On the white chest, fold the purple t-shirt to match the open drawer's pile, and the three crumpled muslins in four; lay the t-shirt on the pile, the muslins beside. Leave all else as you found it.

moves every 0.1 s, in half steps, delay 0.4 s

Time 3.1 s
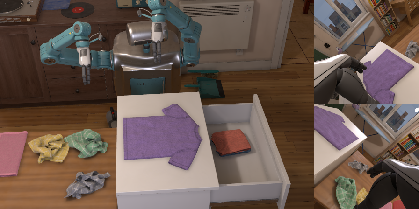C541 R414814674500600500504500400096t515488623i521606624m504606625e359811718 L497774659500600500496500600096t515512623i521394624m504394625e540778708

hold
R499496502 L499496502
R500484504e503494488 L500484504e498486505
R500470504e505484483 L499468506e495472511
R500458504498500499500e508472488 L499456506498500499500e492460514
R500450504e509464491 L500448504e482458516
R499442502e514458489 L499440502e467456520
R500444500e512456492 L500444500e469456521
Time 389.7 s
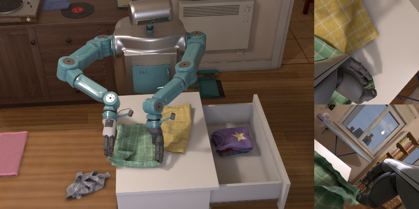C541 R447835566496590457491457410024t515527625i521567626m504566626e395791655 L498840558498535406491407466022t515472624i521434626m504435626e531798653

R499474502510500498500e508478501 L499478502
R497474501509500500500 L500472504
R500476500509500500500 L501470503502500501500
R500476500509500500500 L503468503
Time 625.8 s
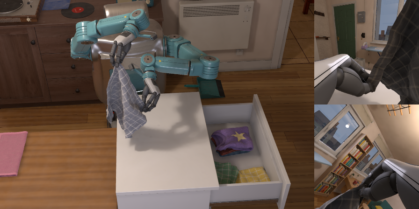C541 R459745597470579447459439432000t516539625i521550626m504547626e421750664 L484808602459569439430519568000t515461625i522449626m504453626e557791654

R491500491501488498500 L536464492503512484500e526476529
R490500489502486496500 L535464489501512483500
R488502488502486496500 L534460487499512482500
R486502487502486496500 L531458483500512480500
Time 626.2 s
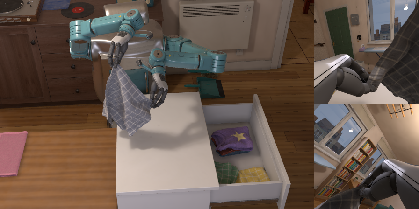C541 R458744595475579444464438430000t516539625i521550626m504547626e414748664 L493802601462575445438523575000t515461625i522449626m504453626e565788660

R487502485501486498500 L530456481502512481500
R487502485501486498500 L528456477502512481500
R488504484502486496500 L528456477499512482500
R488504484502484496500 L523456477500512480500
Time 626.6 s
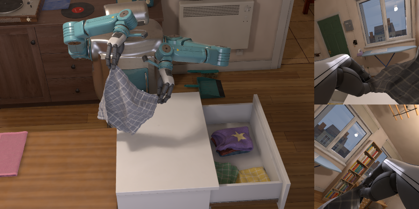C541 R455745593483580442470440426000t516539625i521550626m504547626e407749662 L502793599468580450449530581000t515461625i522449626m504453626e570784666

R488508484502484496500 L524456476498510479500
R487516481502482495500 L520452474496512479500
R486526478502480495500 L521452472497512477500
R486538478504478495500 L519452471495512476500e487474501
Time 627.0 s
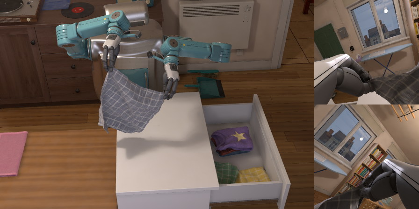C541 R453745590491581442477441423000t515539625i521550626m504547626e400750660 L508784595475585453461536585000t515461625i522449626m504453626e571781668

R486544478504478495500 L517458471495512476500
R488544477505480494500 L512468473495510478500
R492544474507480494500 L510480474496510481500
R493546473506482496500 L505488474496508481500
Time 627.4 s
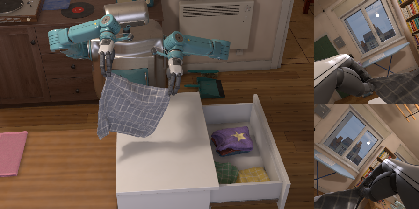C541 R451750586501582442486443419000t515539625i521550626m504547626e391754657 L513774589485587454475542587000t515461625i522449626m504453626e570777668

R494546475506484496500 L504492476497508483500
R496540481506486496500 L502496481498506486500
R498530486506490496500 L501498487498504490500
R499516493503494499500 L501500494498502495500
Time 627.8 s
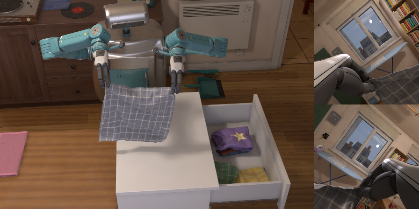C541 R449758582512583446495446416000t515539625i521550626m504547626e382762653 L515768584494587452487547587000t515461625i522449626m504453626e567773667

R499504497 L501500498
hold
hold
hold
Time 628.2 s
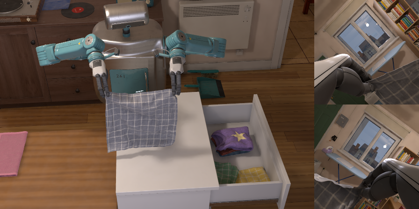C541 R448767577519585452503450413000t515539625i521550626m504547626e378768650 L516767579502587450497550587000t515461625i522449626m504453626e565773666

hold
hold
hold
hold
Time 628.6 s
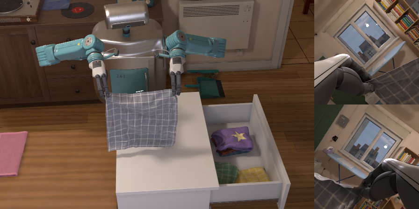C541 R448767577519585451503450413000t515539625i521550626m504547626e377769650 L516767579502587450497550586000t515461625i522449626m504453626e565773666

hold
hold
hold
hold
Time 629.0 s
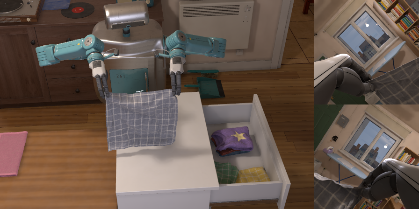C541 R448767577519585451503450413000t515539625i521550626m504547626e377769650 L516767579502587450497550586000t515461625i522449626m504453626e565773666

hold
hold
hold
hold
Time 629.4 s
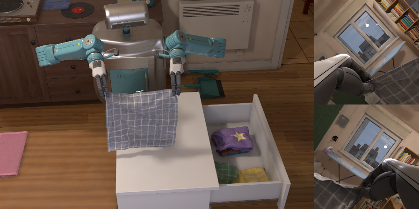C541 R448767577519585451503450413000t515539625i521550626m504547626e377769650 L516767579502587450497550586000t515461625i522449626m504453626e565773666

hold
hold
hold
hold
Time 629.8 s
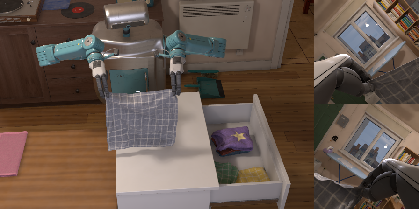C541 R448767577519585451503450413000t515539625i521550626m504547626e377769650 L516767579502587450497550586000t515461625i522449626m504453626e565773666

hold
R502504486 L502504486
R502510470 L504510471
R503520460 L507520459
R503526458 L508526458
R503530469 L506530468
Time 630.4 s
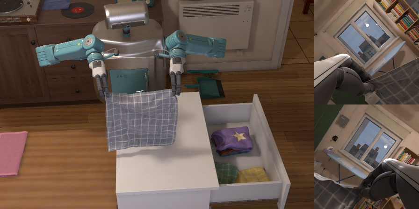C541 R448767577519585451503450413000t515539625i521550626m504547626e377769650 L516767579502587450497550586000t515461625i522449626m504453626e565773666

R503534479 L504534480
R501538494501500498500 L502540496503500499500e510512502
R501544507504500500500 L500542509504500500500
R499540522506500501500e484506502 L499538522506500501500
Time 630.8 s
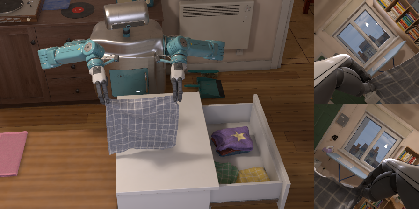C541 R449770571519585452503450413000t515539625i521550626m504547626e380771648 L517770573502587450497550587000t515461625i522449626m504453626e563775663

R500536530508500501500 L500536529508500501500
R497530536511500500500 L500532535511500500500
R497532536511500500500 L499532537511500500500
R499528537511500500500 L498528539511500500500
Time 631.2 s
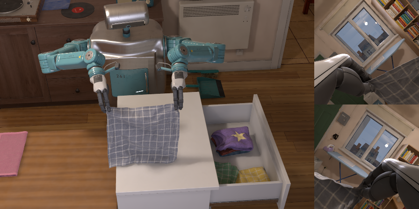C541 R449779568520586453503451413000t515539625i521550626m504547626e379776646 L518779570502587452497549587000t515461625i522449626m504453626e564778663

R500528539511500500500 L498528539511500500500
R499526541511500500500 L498526539511500500500
R496528538511500500500 L498526539511500500500
R498528539511500500500 L498528539511500500500
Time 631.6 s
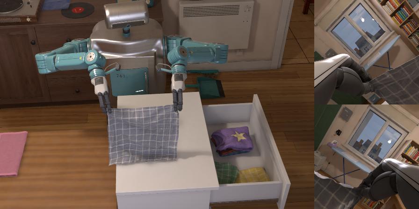C541 R449785574519589458503456410000t515539625i521550626m504547626e375777647 L518785576502590456497544590000t515461625i522449626m504453626e568780665

R499528537511500500500e489498506 L498528539511500500500
R499528537511500500500 L499530537511500500500t501490497
R499530537511500500500 L497530536511500500500
R500530535511500500500 L500530535511500500500e513500515
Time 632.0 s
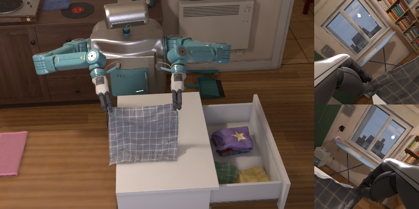C541 R449792584519592465503464407000t515539625i521550626m504547626e372778648 L517792586501593464496536593000t515461625i522449626m504453626e571781668

R498532534513500501500 L498530534511502500500
R498532534513500501500 L498532534511500500500
R499534532511500500500 L499536532513500501500
R499534532511500500500 L499534532511500500500
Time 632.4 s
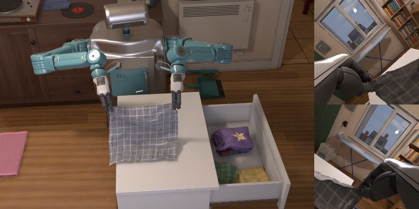C541 R448798592519594472503471405000t515539625i521550626m504547626e370778649 L517798594501596471496529596000t515461625i522449626m504453626e574783670

R498534534511500500500 L501532533511500500500
R498532534511500500500 L500532535511500500500
R499532532510500502500 L498532534511500500500
R501532533510500502500 L498532534511500500500
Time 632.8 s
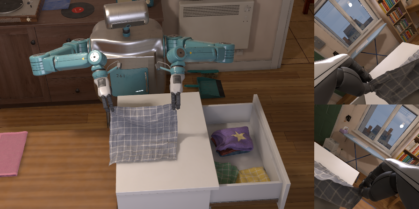C541 R448804598519596479503478403000t515539625i521550626m504547626e368780649 L517804601501597477496523597000t515461625i522449626m504453626e577784672

R500534535511500500500 L498534534509500500500
R498534534509500500500 L498534534509500500500
R498532534508500501500 L498532534509500500500
R498532534508500501500e495502502 L501532533509500500500
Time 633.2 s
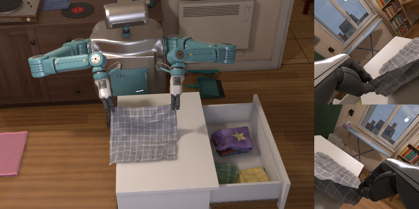C541 R448811606518597486503485401000t515539625i521550626m504548626e366783649 L517811608500599484496516599000t515460625i522449626m504453626e579786674

R500532535509500500500 L501532533509500500500
R498532534509500500500 L498534534510500502500
R499534532509500500500 L498532534508500501500e507506510
R499528526506498501500 L499526528506500501500e507502510
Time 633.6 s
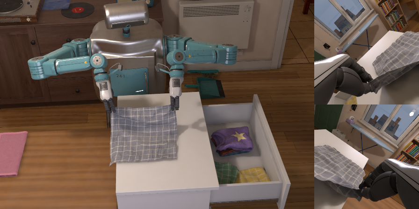C541 R447819614518598492503492400000t515539625i521550626m504548626e365785649 L516819616500600492496508600000t515460625i522449626m504453626e581789676

R500518520506498501500 L500518520506500501500
R500508511 L500510511
hold
hold
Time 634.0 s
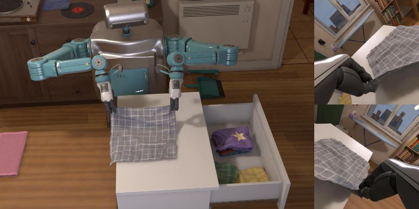C541 R447826621518598498503498400000t515539625i521550626m504548626e364787649 L516826624500600498496502600000t515460625i522449626m504453626e582791678

R500500500
hold
hold
hold
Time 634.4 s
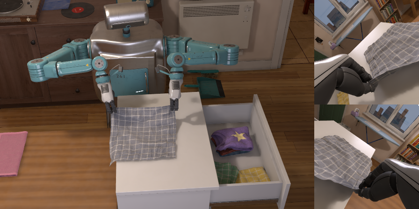C541 R447828624518598501504500400000t515539625i521550626m504548626e364788649 L516829627500600500496500600000t515460625i522449626m504453626e583791679

R500494491 L500494491
R500488480 L500486480
R500480470502500501500 L500480470503500499500
R501478463504500500500 L499478462504500500500
R501480459506500501500 L499480458506500501500
R500484456504500500500 L500484456504500500500
R498490455504500500500 L500492456504500500500
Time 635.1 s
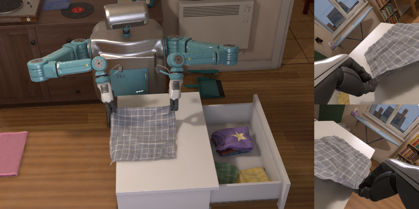C541 R447827622518598501504501400000t515539625i521550626m504548626e364788649 L516827625500600501496499600000t515460625i522449626m504453626e582790678

R498498455506500501500e511496496 L498498455506500501500
R499502453506500501500 L499502453506500501500
R500502452506500501500 L500502452506500501500
R500504452507502499500 L500504452506500501500
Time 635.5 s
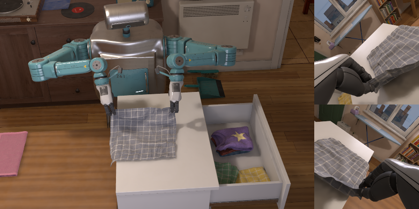C541 R447823614517598505504504400000t515539625i521550626m504548626e366787648 L516823616500600505496495600000t515460625i522449626m504453626e579789673

R500504452507500499500 L498504451506500501500
R497506453506500501500 L499506453506500501500e475494478
R498508455506500501500 L498508455506500501500
R499512458504500500500 L499512458504500500500
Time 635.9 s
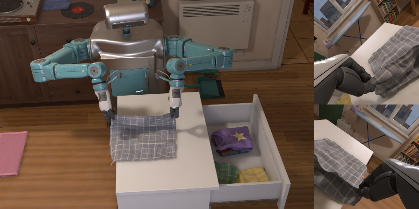C541 R447823606517598509504508400000t515539625i521551626m504548626e369787647 L516823608500600509496491600000t515460625i522449626m504453626e574789668

R499518458504500500500 L497518457504500500500
R497522457504500500500 L497522457504500500500
R496524459504500500500 L499524458504500500500
R498526460504502500500 L500526461504500500500
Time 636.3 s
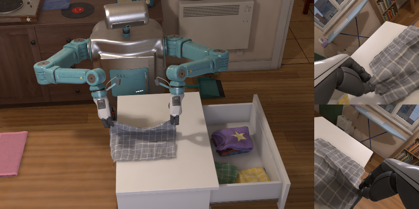C541 R446824595517597515504515401000t515539625i521551626m504548626e373788645 L515824597499599515496485599000t515460625i522449626m504453626e568788663

R500526461504502500500 L499528462504500500500
R499528462504500502500 L499528462
R498530464 L498528464503500499500
R500530465502500501500 L498530464
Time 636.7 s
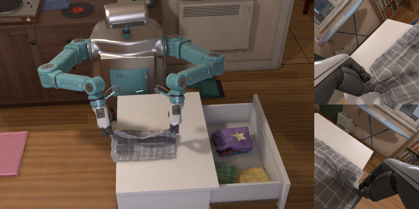C541 R446828586517597519504519402000t515539625i521551626m504548626e377791643 L515828588499598519497481598000t515460625i522449626m504453626e562790658

R500530465 L498530464502500501500
R499532467503500499500 L499534467502500501500
R499532469 L500532470
R500528476 L500528476
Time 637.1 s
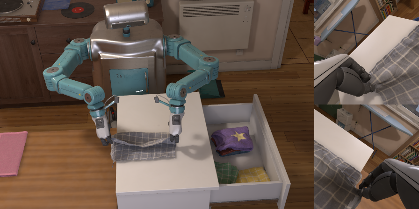C541 R446834578516596522504522402000t515539625i521551626m504548626e383794641 L515834581499598522497478597000t515460625i522449626m504453626e556793653

R501520483500500500500 L499520482500500500500
R500510491 L500510491
hold
R500500500 L500500500
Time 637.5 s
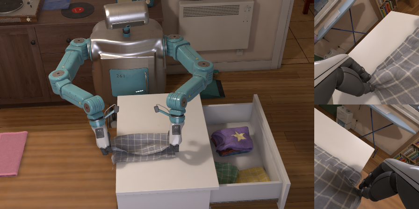C541 R446840572517596524504524403000t515539625i521551626m504548626e389798639 L514840575499597524497476597000t515460625i522449626m504453626e550796650

hold
hold
hold
hold
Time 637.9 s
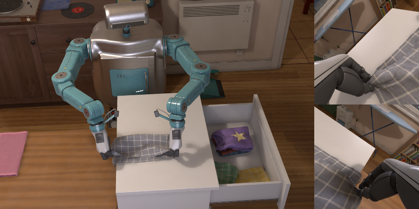C541 R446844569517596524504524403000t515539625i521551626m504548626e392799639 L515844571499597524497476597000t515460625i522449626m504453626e547797649

R500500496 L499500497
R499502493497500501500 L498500495
R499504488494500499500 L498502490
R498506486491500500500 L499502488498500499500
R498504484491500500500 L499502488
R498504486492500499500e496496500 L499502488497500501500
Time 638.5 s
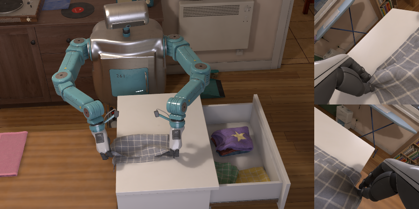C541 R446844568517596524504524403000t515539625i521551626m504548626e392799639 L514844571499597524497476597000t515460625i522449626m504453626e547798648

R498504486492500499500 L499502488497500501500
R496504485491502500500 L499500488496500498500
R499506487 L498500490
R500504491496500500500 L499500493
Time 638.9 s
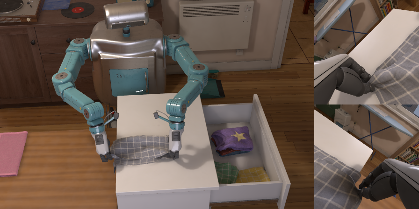C541 R445845565517597518504518402000t515539625i521551626m504548626e392800639 L514844569499597523497477597000t515460625i522449626m504453626e544798648

R500502496 L500500496
hold
hold
hold
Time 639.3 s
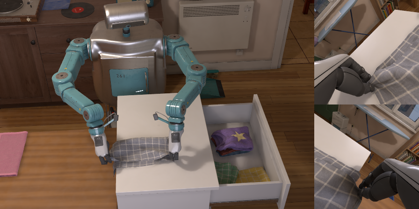C541 R445846562517598514503513401000t515539625i521551626m504548626e392800639 L514844567500598521497479598000t515460625i522449626m504453626e542798647

R501494503498500499500 L501496503497500501500
R500486504496500498500 L500490504
R499476506494500499500 L499482508496500500500
R499472506494500499500 L498476510496500500500e520482509
R500470504493500501500 L500474509494500499500
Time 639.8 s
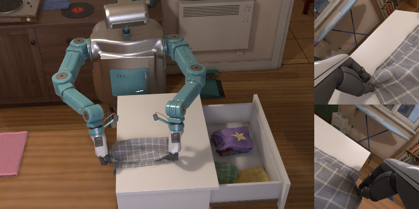C541 R445846562517598513504512401000t515539625i521551626m504548626e392800639 L514844566500598521497479598000t515460625i522449626m504453626e542798647

R501468503493500501500 L501472507494500499500
R499468502492500499500 L500472504496500500500
R500468500492500499500 L499470502496500500500
R499466497492500499500 L500468500496500500500
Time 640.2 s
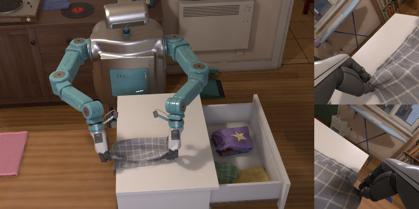C541 R445842563517598509504508400000t515539625i521550626m504548626e388799639 L513841567499598518497482598000t515460625i522449626m504453626e545796648

R499466493491500500500 L498468499496500500500
R499476488491500500500 L497476497496500500500
R498488484491500500500 L496486494
R497502477494500499500 L499500488498500499500
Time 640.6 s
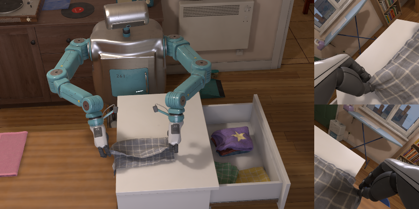C541 R445836563518598504504503400000t515539625i521550626m504548626e386796640 L514836568499599514497486599000t515460625i522449626m504453626e548793649

R497510472494500499500 L498510484
R497518472494500499500 L497518483
R499520478494500499500 L496520485
R498522486 L498522490502500501500
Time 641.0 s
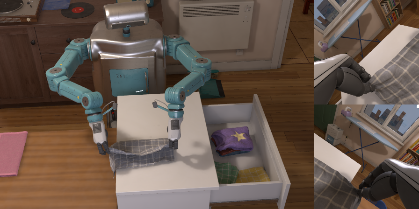C541 R444830561517598497504496400000t515539625i521550626m504548626e386794640 L513830568499599511497489599000t515460625i522449626m504453626e548791650

R499524493 L498524495504500500500
R500528496 L498524495504500500500
R499530497e498508499 L498526495504500500500
R499530497 L499530497504500500500
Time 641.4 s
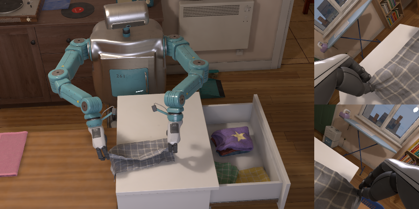C541 R444832556518598493504493400000t515539625i521550626m504548626e388797639 L513833565500599511497489599000t515460625i522449626m504453626e544793648

R499532497 L499530497506500501500
R498528499 L501524498
R498522499 L500518500
R500512500 L500512500
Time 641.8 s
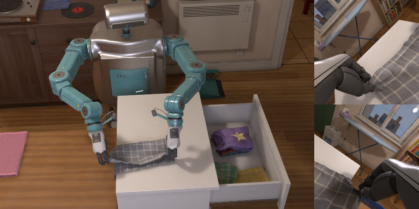C541 R444838554518598492504492400000t515539625i521550626m504548626e388799639 L512837563500599513497487599000t515460625i522449626m504453626e541795647

hold
L500500500502500501500
hold
L500500500
